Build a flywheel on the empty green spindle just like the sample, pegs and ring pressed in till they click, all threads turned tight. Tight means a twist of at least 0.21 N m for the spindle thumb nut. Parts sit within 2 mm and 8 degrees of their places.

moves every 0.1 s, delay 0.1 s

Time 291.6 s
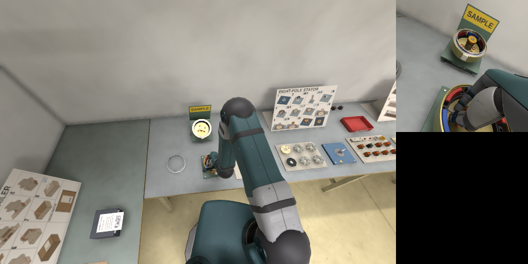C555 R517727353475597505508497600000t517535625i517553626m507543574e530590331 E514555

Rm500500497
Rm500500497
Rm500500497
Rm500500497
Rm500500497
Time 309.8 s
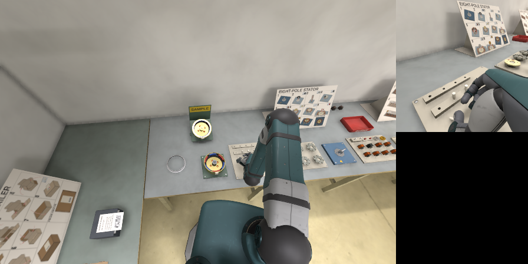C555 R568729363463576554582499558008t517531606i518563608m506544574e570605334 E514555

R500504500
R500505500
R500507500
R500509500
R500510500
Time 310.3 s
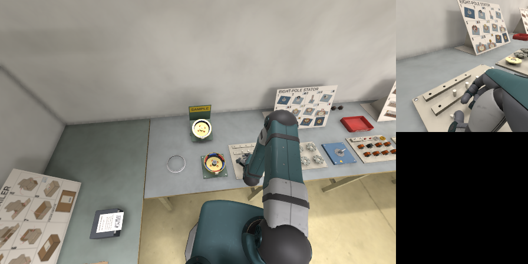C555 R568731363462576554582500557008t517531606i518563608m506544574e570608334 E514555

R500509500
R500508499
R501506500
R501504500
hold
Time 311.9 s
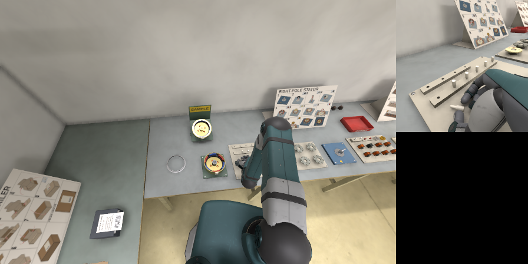C555 R567738364461572558584502554008t517531606i518563608m506544574e569616334 E514555

Rt500505500i500495500
hold
hold
Ri500495500
Rt500501500i500495500
Rt500497500i501495500
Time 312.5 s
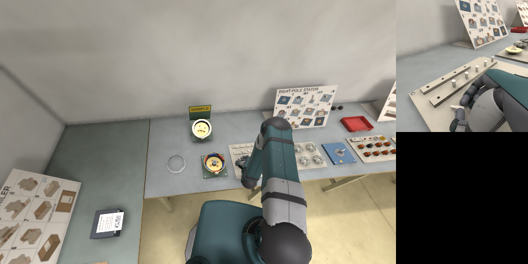C555 R567738364461572558584502554000t517536606i518557608m506544574e569616334 E514555

Rt500496500
Rt500499499i500500499m500500499
Rt500502499i500500499m500500498
hold
Rt500504500i500497500m500500501
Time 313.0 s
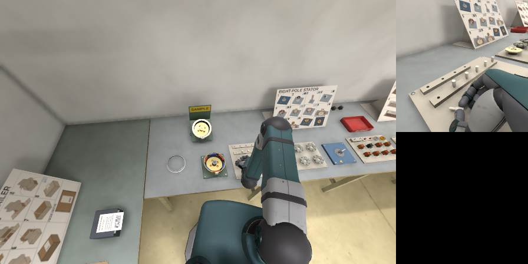C555 R567738364461572558584502554000t517534606i519554607m506544573e569616334 E514555

Rt500500501i500499500
Rm500499500
Rt500500499m500500498
Rt500502499i500499499
hold
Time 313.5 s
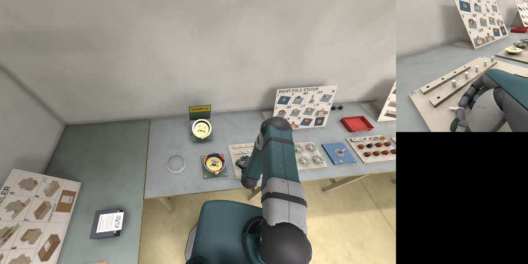C555 R567738364461572558584502554000t517535606i519554608m506543573e569616334 E514555

R500501500m500500499
R500500500
R500497500t500501500
R500495500
R500494500
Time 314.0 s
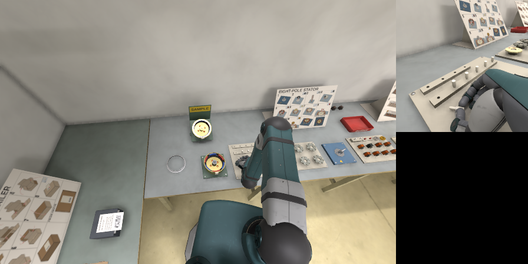C555 R567737364461572558584502554000t517535606i519554608m506544571e569615334 E514555

R500496500
hold
hold
R500491501500499499500
R499482501499497497500
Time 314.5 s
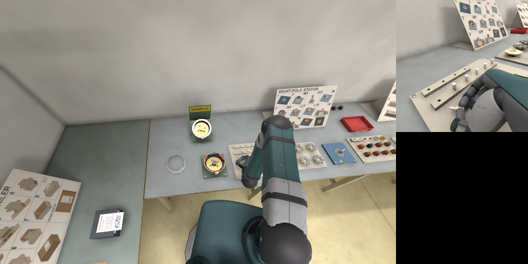C555 R567736364461572558584502555000t517535606i519554608m506544571e569612334 E514555

R499482502498494492500
R499488504498491488500
R498492505498489486500
R497495505498488485500
R497496505498488485500
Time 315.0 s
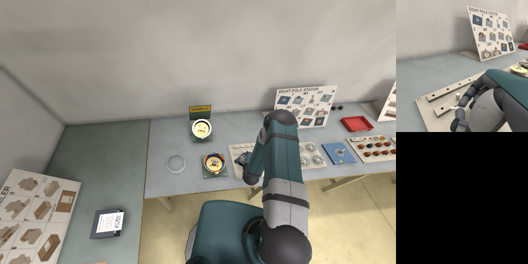C555 R567729365468580550574489566000t517535606i519554608m506544571e568605334 E514555

R497496505498488485500
R497497504498489485500
R497498504498489486500
R497498505498489485500
R497498505498488485500
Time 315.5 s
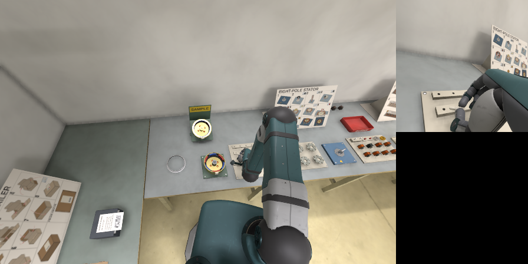C555 R566728367481589541553474580000t517535606i519554608m506544571e566602334 E514555

R498498504498488485500
R498498504498489485500
R497498504498489485500
R497499504499489485500
R497499504499489485500
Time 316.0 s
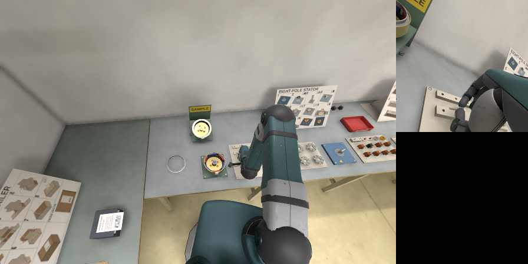C555 R566727369499593536526466590000t517535606i519554608m506544571e564600334 E514555

R497499504498489485500
R497498504498489485500
R497498504499489485500
R496499504499488485500
R496500503499489484500
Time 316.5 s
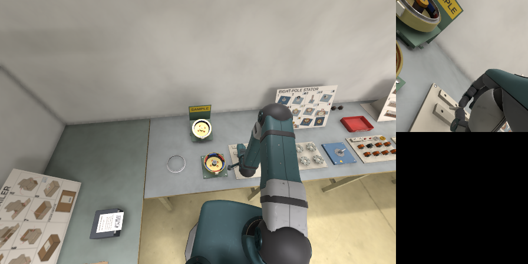C555 R565726371518592535498465593000t517535606i519554608m506544571e561599335 E514555

R497499503499489485500
R498499503499489485500
R498499503499489484500
R497500503499489484500
R497500503500489485500
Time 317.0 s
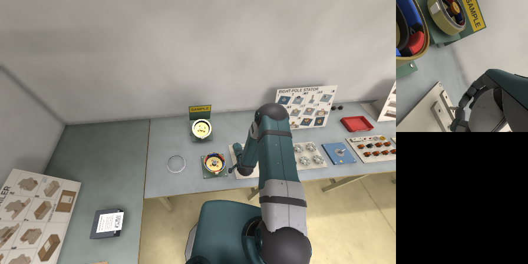C555 R564726373536585539469471591000t517535606i519554608m506544571e558599335 E514555

R497501503500489485500
R498501503500489484500
R498502503500490484500
R498504503500491486500
R498506502499492488500
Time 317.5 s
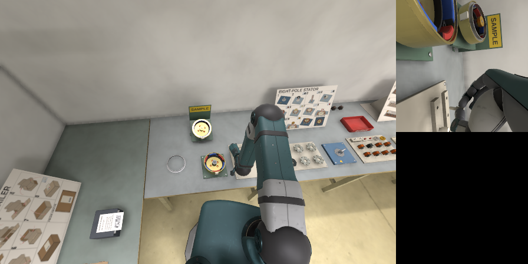C555 R564726375550572547446484582000t517535606i519554608m506544571e556602336 E514555

R499509501499495492500
R500511500500498497500
R500509500
R500504500
hold
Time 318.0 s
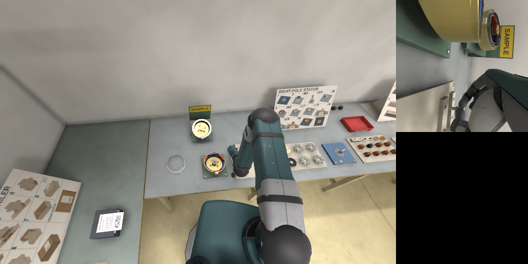C555 R563730376554568550439490579000t517535606i519554608m506544571e556606336 E514555

hold
R500502500
R500504500
R500505500
R500504500
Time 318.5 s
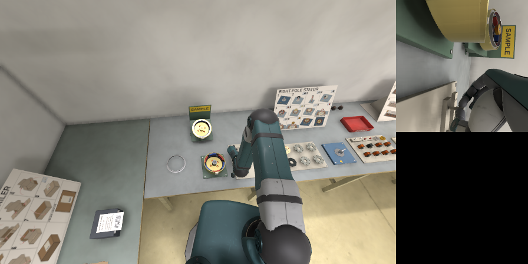C555 R563731376554568550440490579000t517535606i519554608m506544571e556608336 E514555

hold
hold
hold
R500502500
R500504500i500499500
hold
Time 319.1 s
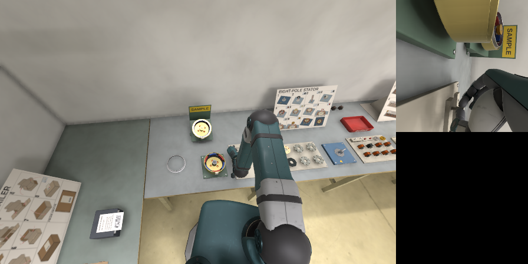C555 R563733376554568550440490579000t517535606i519554608m506544571e556609336 E514555

Rt500499500i500501500
Rt500496501i500503500
Rt500494501i499506499
R500501500i499508500m500500501
Rt500499499m500500502
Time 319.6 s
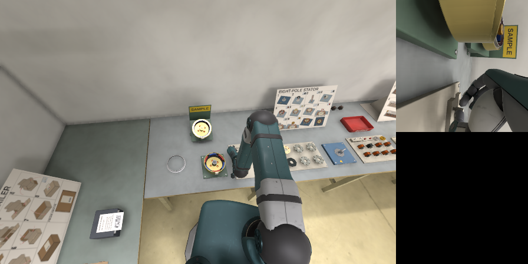C555 R563733376554568550439490579006t517530607i518560607m506544572e556610336 E514555

hold
Rm500500502
hold
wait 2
R500492500499501501500
R501486500498502504500
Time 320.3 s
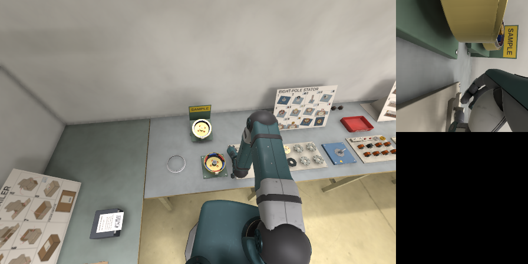C555 R563732376554568550440490579007t517531606i518563608m507543574e556608336 E514555

R502487500495508512500
R503491499492514520500
R503494500490518524500
R503496500490520525500
R503497500490521525500
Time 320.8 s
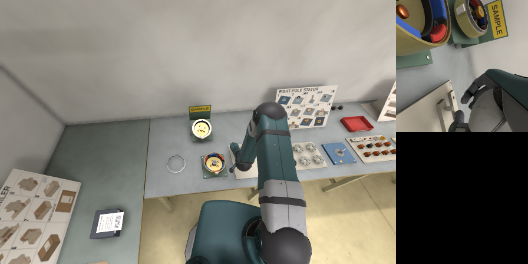C555 R564729375536589527466485593007t517531606i518563608m507543574e558596334 E514555

R504497500490522524500
R504498500490523523500
R504499500490523521500
R503500500492519516500
R503502500495513510500
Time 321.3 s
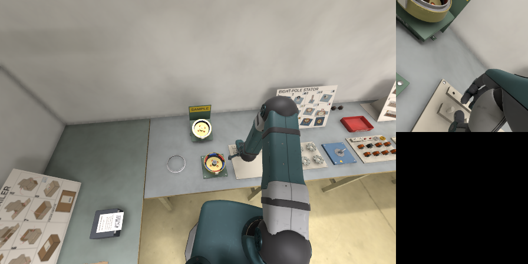C555 R564728374505600503509497600007t517531606i518563608m507543574e561589332 E514555

R502502499497507505500
hold
R500500500
R500500500500500500500
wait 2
R498503501503499499500
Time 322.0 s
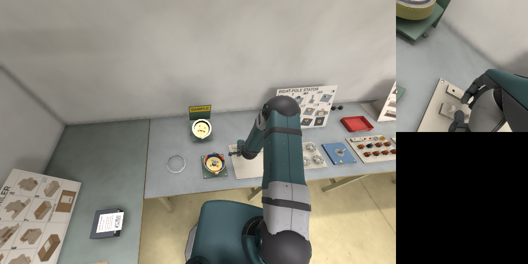C555 R565729373500600500516500599007t517531606i518563608m507543574e562589332 E514555

R496507502506499499500
R496509502505499499500
R498508500503500500500
R499505500
hold
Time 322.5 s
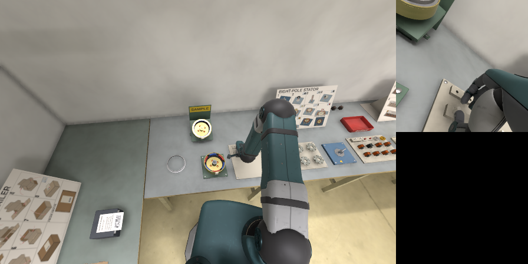C555 R563733374501600507515493599007t517531606i518563608m507543574e561594334 E514555

R500501500
Rt500505500i500495500
hold
Ri500495500
Ri501495500
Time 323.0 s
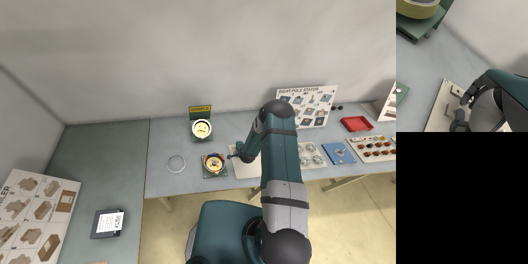C555 R563733374501600507515493599001t517535606i518559608m507543574e561594334 E514555

Ri500495500
Rt501501501i501495500
Rt500498500i500499499
R500500500m500500499
hold
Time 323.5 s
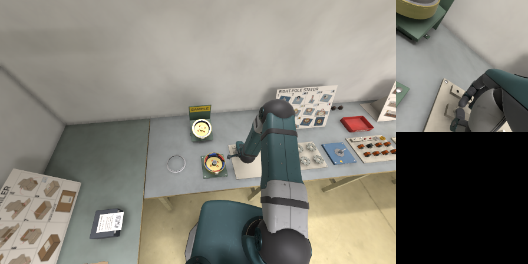C555 R563733374501600507515493599000t517535606i519555608m507543574e561594334 E514555

Rt500501500i500499500
Rm500500499
Rt500504500i500496500m500500501
Rt500501500i500499500
R500499500i500500499m499500500
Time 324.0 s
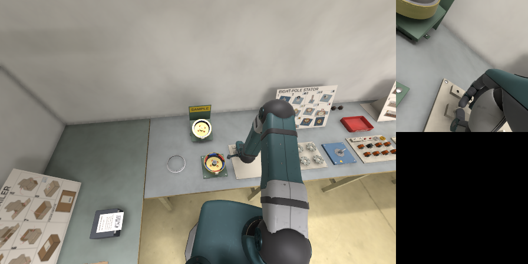C555 R563733374501600507515493599000t517535607i519554608m507543574e561594334 E514555

R500496500i500500499
R500491501i500499499m500500499
R500481500i500499500
R497474497500499500500m500500499
R486472489499497500500
